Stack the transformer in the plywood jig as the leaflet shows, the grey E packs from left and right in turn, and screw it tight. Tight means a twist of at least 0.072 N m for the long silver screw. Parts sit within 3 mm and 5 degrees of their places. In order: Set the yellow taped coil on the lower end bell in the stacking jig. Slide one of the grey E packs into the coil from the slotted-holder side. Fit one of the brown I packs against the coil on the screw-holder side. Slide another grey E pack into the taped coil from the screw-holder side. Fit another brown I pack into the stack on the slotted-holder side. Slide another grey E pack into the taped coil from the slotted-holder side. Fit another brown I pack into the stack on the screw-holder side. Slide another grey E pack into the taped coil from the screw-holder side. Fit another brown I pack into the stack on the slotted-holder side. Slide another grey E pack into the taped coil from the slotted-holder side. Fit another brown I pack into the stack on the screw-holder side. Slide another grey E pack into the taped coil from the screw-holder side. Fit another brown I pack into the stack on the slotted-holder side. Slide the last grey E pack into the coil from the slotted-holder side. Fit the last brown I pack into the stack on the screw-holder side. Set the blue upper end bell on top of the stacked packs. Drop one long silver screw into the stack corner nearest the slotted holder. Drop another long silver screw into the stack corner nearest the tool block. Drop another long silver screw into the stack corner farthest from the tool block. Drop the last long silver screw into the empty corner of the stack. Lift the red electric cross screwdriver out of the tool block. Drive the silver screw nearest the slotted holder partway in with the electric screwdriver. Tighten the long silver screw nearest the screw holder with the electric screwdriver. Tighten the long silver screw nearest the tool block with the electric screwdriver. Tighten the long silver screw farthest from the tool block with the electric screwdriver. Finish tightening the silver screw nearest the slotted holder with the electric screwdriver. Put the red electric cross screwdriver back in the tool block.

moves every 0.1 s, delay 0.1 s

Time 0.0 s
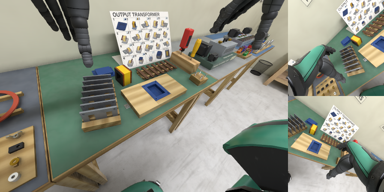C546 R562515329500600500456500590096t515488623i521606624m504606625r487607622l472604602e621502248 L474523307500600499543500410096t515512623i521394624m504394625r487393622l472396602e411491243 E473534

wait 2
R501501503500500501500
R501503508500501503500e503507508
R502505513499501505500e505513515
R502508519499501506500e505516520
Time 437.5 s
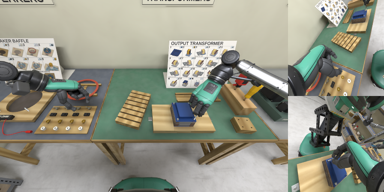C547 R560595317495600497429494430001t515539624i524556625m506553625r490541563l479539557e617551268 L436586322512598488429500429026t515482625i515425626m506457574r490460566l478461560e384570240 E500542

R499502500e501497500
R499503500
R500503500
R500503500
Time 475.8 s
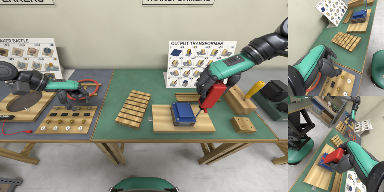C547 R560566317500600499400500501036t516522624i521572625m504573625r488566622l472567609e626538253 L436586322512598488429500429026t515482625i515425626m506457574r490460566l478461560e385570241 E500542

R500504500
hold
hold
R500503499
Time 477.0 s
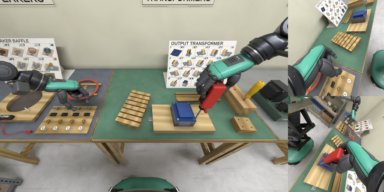C547 R560566317501600499400501501036t515522624i522572625m504573625r488566622l472567609e626538253 L436586322512598488429500429026t515482625i515425626m506457574r490460566l478461560e385570241 E500542

R500504501
hold
R500504500
R499504499
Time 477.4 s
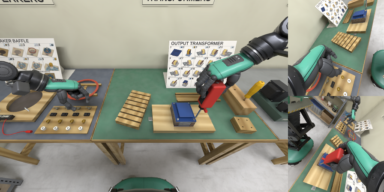C547 R560566318501600499400501501036t514521624i522572625m504573625r488566622l472567609e626539253 L436586322512598488429500429026t515482625i515425626m506457574r490460566l478461560e385570241 E500542

R500504498
R501502498t505532489
hold
R501503500
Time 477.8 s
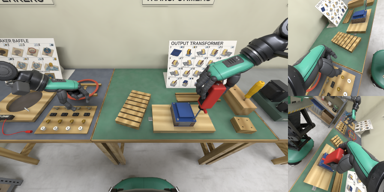C547 R560567317501600499400501501036t515521624i522572626m504573625r488566622l472567609e626538253 L436586322512598488429500429026t515482625i515425626m506457574r490460566l478461560e384570241 E500542

R502503501
R502503501
R501503501
R501504501
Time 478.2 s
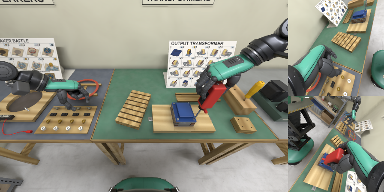C547 R560567317500600499400500500036t513522624i522572626m505574625r488566622l472567609e626538253 L436586322512598488429500429026t515482625i515425626m506457574r490460566l478461560e385570241 E500542

hold
R500504501t510532490
hold
Rt516533490i498483496m499485496
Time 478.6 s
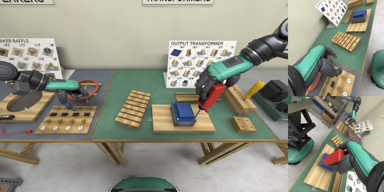C547 R560567317500600499400500499035t506521623i523569625m506575625r488566622l472567609e626539253 L436586322512598488429500429026t515482625i515425626m506457574r490460566l478461560e385570241 E500542

Rt519534489i497485495
hold
Rt523535489
hold
Rt525535488i498485496m498485495
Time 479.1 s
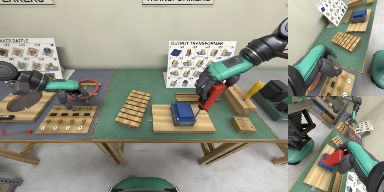C547 R560567317500600499400500498035t504521623i522569625m506575625r488566622l472567609e626539253 L436586322512598488429500429026t515482625i515425626m506457574r490460566l478461560e385570241 E500542

R500503501
R500503501499501500500
R501502501499498500500
R501501501500495500500
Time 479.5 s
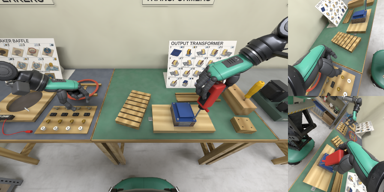C547 R560567317500600498400500495036t506521623i522569625m505574625r488566622l472567609e626539254 L436586322512598488429500429026t515482625i515425626m506457574r490460566l478461560e384570241 E500542

R500500500500492500500
R500499500500490500500
R500499500500489500500
R500499500500488500500t519535487i498482495m499486496
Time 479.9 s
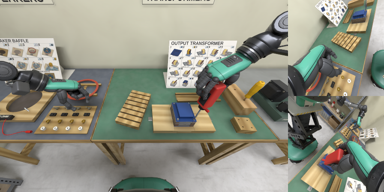C547 R560567317500600499402500478036t513521624i521571626m504574625r488566622l472567609e624541259 L436586322512598488429500429026t515482625i515425626m506457574r490460566l478461560e384570240 E500542

R500499499500488500500
R500499499500488500500
R500499499500488500500
R500499500500488500500t511534488m500489497
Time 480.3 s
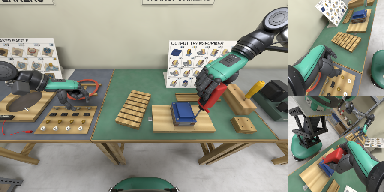C547 R560567317500600499409500459035t521521624i520572626m503571625r488566622l472567609e621543264 L436586322512598488429500429026t515482625i515425626m506457574r490460566l478461560e384570240 E500542

R500499500500488500500
R500499500500488499500t505533489m501491497
R500499500500488499500
R500499500500489500500t499531489i501479494
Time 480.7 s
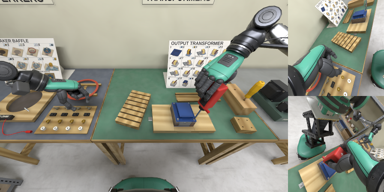C547 R560567317501600499419500442034t527523624i519573626m503570625r488566622l472567609e618545269 L436586322512598488429500429026t515482625i515425626m506457574r490460566l478461560e384570240 E500542

R500499500500492500500t497530490i501478494
R501499500500495499500t494530490
R500499499500497499500
Rt494530490
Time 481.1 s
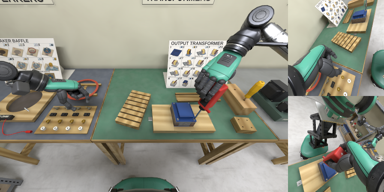C547 R560567317501600499424500435034t524523624i519573626m503570625r488566622l472567609e616545271 L436586322512598488429500429026t515482625i515425626m506457574r490460566l478461560e384570240 E500542

hold
Rt495531490i501478494m501490497
hold
hold
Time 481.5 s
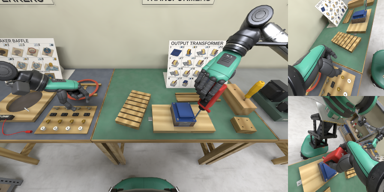C547 R560567317501600499424500435035t521522624i519573626m503571625r488566622l472567609e616545271 L436586322512598488429500429026t515482625i515425626m506457574r490460566l478461560e384570240 E500542

R501499500t495531489i501478494
R501498500
R500496500
R500494500500499500500t494531489e500495501
R500499500500500500500
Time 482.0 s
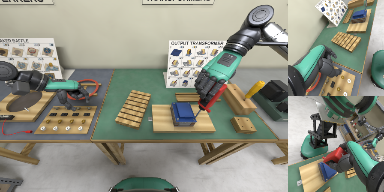C547 R560567317501600498424500435035t521522624i520573626m503572625r488566622l472567609e616545271 L436586322512598488429500429026t515482625i515425626m506457574r490460566l478461560e384570240 E500542

R500499499e499502501
Rt493531489i501478494
hold
R500498500500498499500
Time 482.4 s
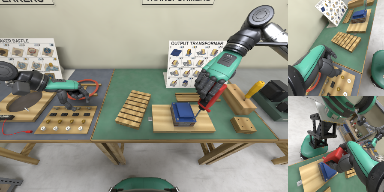C547 R560567317501600498424500435035t519522624i520573626m503572625r488566622l472567609e616545271 L436586322512598488429500429026t515482625i515425626m506457574r490460566l478461560e384570240 E500542

Rt492531489
hold
hold
hold
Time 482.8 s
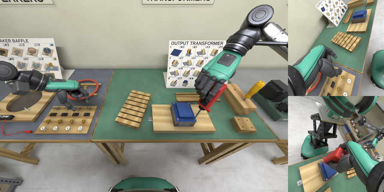C547 R560567318502600498424500435035t519522624i520573626m503572625r488566622l472567609e616545271 L436586322512598488429500429026t515482625i515425626m506457574r490460566l478461560e384570240 E500542

Rt491531489m502489496
hold
hold
R500498499501501500500
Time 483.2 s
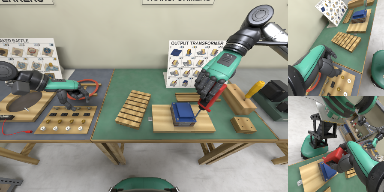C547 R560567318502600498424500435036t518522624i520573626m504572625r488566622l472567609e616545271 L436586322512598488429500429026t515482625i515425626m506457574r490460566l478461560e384570240 E500542

R500498499501504500500
R500498499500506500500
R499498500500506500500
hold
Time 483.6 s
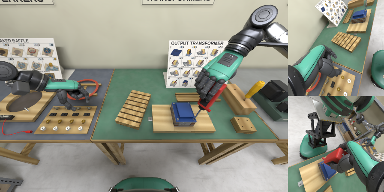C547 R560567317501600498419500441036t514522624i521573626m505573625r488566622l472567609e617545269 L436586322512598488429500429026t515482625i515425626m506457574r490460566l478461560e384570240 E500542

hold
hold
R500498499500501500500
R500498499500503500500
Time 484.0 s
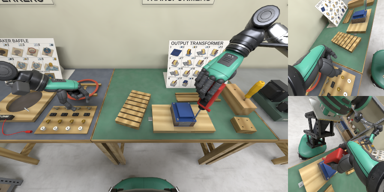C547 R560567317501600498417500444036t513522624i521573626m505574625r488566622l472567609e618545269 L436586322512598488429500429026t515482625i515425626m506457574r490460566l478461560e384570240 E500542

R500498499500504500500
R500498500500504500500t499531490i500480495m500486496
hold
Rt502531490
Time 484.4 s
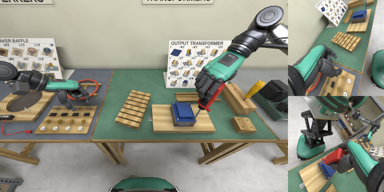C547 R560567317501600498414500449036t511522624i522572626m505574626r488566622l472567609e618545268 L436586322512598488429500429026t515482625i515425626m506457574r490460566l478461560e384570240 E500542

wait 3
R500497499t503531489
R500496499
R500494499t504532489
R500493499
R500499499t505531489i498481494
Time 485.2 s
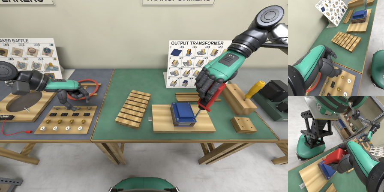C547 R560566317501600498414500448036t511522624i522572626m505574626r488566622l472567609e618544268 L436586322512598487429500429026t515482625i515425626m506457574r490460566l478461560e384570240 E500542

hold
R500502500t506532489
hold
hold
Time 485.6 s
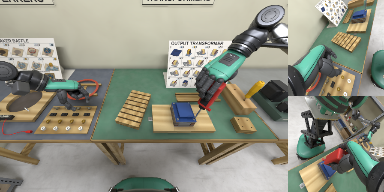C547 R560567317501600498415500448036t512522624i521572625m505574626r488566622l472567609e618545268 L436586322512598488429500429026t515482625i515425626m506457574r490460566l478461560e384570240 E500542

hold
Rt506532490
hold
hold
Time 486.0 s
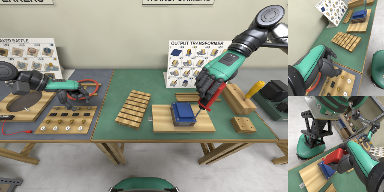C547 R560567317501600498415500448036t514521624i521572625m505573626r488566622l472567609e618545268 L436586322512598488429500429026t515482625i515425626m506457574r490460566l478461560e384570240 E500542

hold
hold
R500496500
R500492500
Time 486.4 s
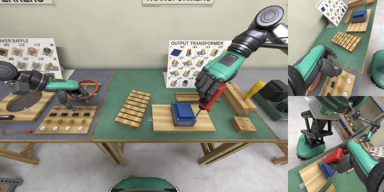C547 R560567317501600498415500448036t515521624i521572625m505573625r488566622l472567609e618545268 L436586322512598488429500429026t515482625i515425626m506457574r490460566l478461560e384570240 E500542

R500488501501502499500
R499485503501503499500
R499484508500506500500
R499486513500509500500
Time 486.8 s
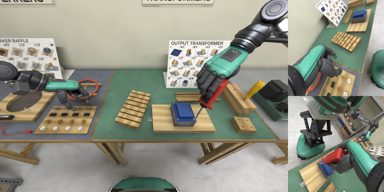C547 R560562319502600499413501451036t515521624i521572625m505573625r488566622l472567609e617544270 L436586322512598488429500429026t515482625i515425626m506457574r490460566l478461560e384570240 E500542

R500492520500514500500
R500496524500517500500
R500498526501518500500
R500499527501518500500
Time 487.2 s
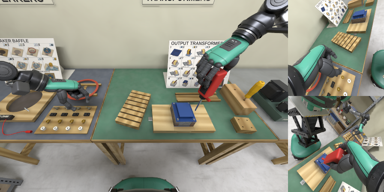C547 R560559328501600498404501471036t515521624i521572625m505573625r488566622l472567609e616543272 L436586322512598488429500429026t515482625i515425626m506457574r490460566l478461560e384570240 E500542

R500500525501518500500
R500501523501516500500
R500503518501512500500
R500505512501509499500
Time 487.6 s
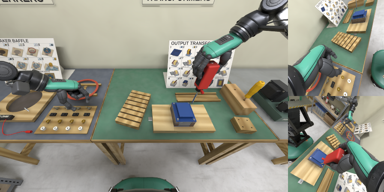C547 R560560338501600499400501495036t515521624i521572625m505573625r488566622l472567609e614543274 L436586322512598488429500429026t515482625i515425626m506457574r490460566l478461560e384570240 E500542

R500505506500505499500
R499503502500502500500
R499501500
R500500499t505533489m499488496
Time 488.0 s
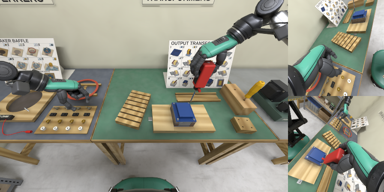C547 R560563341501600498400501502036t515521624i521572625m505573625r488566622l472567609e614544274 L436586322512598488429500429026t515482625i515425626m506457574r490460566l478461560e384570240 E500542

hold
hold
hold
hold
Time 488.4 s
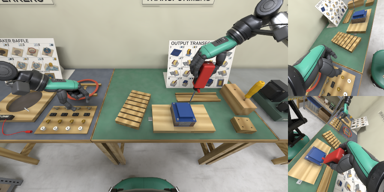C547 R560563341501600499400501502036t517521624i521572625m503572625r488566622l472567609e614544274 L436586322512598488429500429026t515482625i515425626m506457574r490460566l478461560e384570240 E500542

Rt502533489
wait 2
R500500500
R499502500t501533489
R499504500501499501500
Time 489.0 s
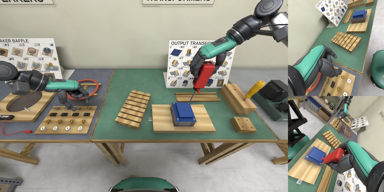C547 R560563341501600499400501502036t517521624i521572625m503572625r488566622l472567609e614544274 L436586322512598488429500429026t515482625i515425626m506457574r490460566l478461560e384570240 E500542

R499505500
R500504500
R500502500
hold
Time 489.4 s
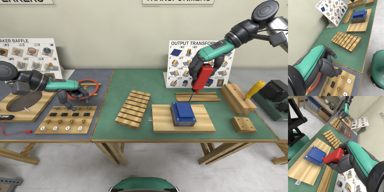C547 R560566341500600500400500501036t516521624i521572625m503572625r488566622l472567609e614545273 L436586322512598488429500429026t515482625i515425626m506457574r490460566l478461560e384570240 E500542

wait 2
R500500499
R500502499t501532489m501488496
R500504500
R500505500
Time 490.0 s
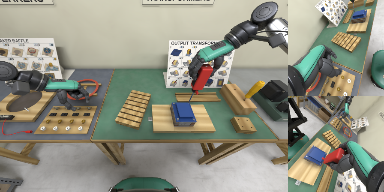C547 R560566341500600500400500501036t516521624i521572625m504572625r488566622l472567609e615545273 L436586322512598488429500429026t515482625i515425626m506457574r490460566l478461560e384570240 E500542

hold
hold
hold
R501505500
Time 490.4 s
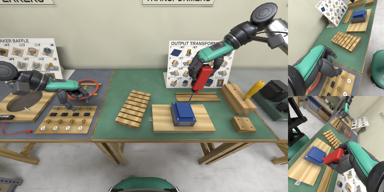C547 R560566341500600500400500501036t515521624i521572625m504572625r488566622l472567609e615545274 L436586322512598488429500429026t515482625i515425626m506457574r490460566l478461560e385570241 E500542

hold
hold
R501504500
hold
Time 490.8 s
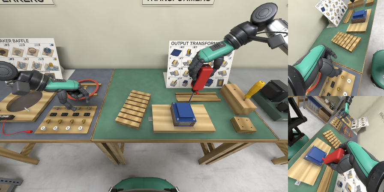C547 R560566341500600500400500501036t514521624i521572625m504572625r488566622l472567609e615545273 L436586322512598488429500429026t515482625i515425626m506457574r490460566l478461560e385570241 E500542

hold
hold
R500505500
hold
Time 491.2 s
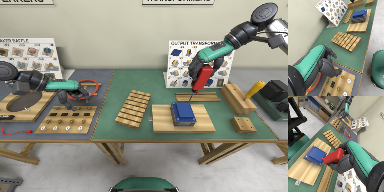C547 R560566341500600500400500501036t514521624i521572625m504572625r488566622l472567609e615545273 L436586322512598488429500429026t515482625i515425626m506457574r490460566l478461560e385570241 E500542

hold
hold
hold
hold
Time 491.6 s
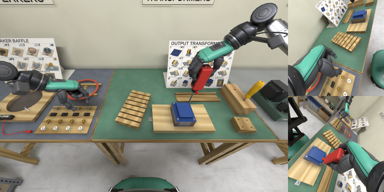C547 R560567341500600500400500501036t514521624i521572625m504572625r488566622l472567609e615545273 L436586322512598488429500429026t515482625i515425626m506457574r490460566l478461560e385570241 E500542

hold
hold
hold
hold
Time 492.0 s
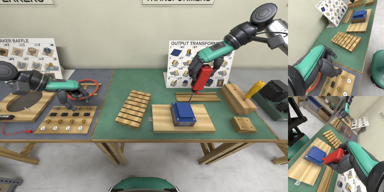C547 R560567341500600500400500501036t514521624i521572625m504572625r488566622l472567609e615546273 L436586322512598488429500429026t515482625i515425626m506457574r490460566l478461560e385570241 E500542

hold
hold
hold
R501505500
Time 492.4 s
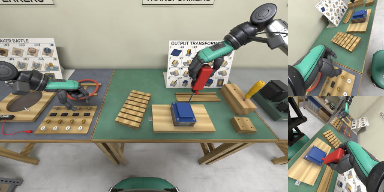C547 R560567341500600500400500501036t514521624i521572625m504572625r488566622l472567609e615546273 L436586322512598488429500429026t515482625i515425626m506457574r490460566l478461560e385570241 E500542

Rt504533489
hold
hold
hold
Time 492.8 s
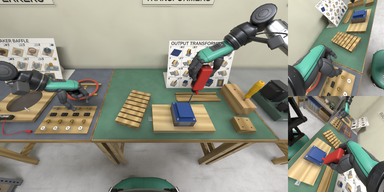C547 R560567341500600500400500500036t515521624i521572625m504572625r488566622l472567609e615546273 L436586322512598488429500429026t515482625i515425626m506457574r490460566l478461560e385570241 E500542

hold
hold
hold
hold
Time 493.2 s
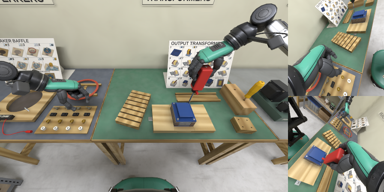C547 R560567341500600500400500500036t515521624i521572625m504572625r488566622l472567609e615546273 L436586322512598488429500429026t515482625i515425626m506457574r490460566l478461560e385570241 E500542

hold
R500505500
hold
hold
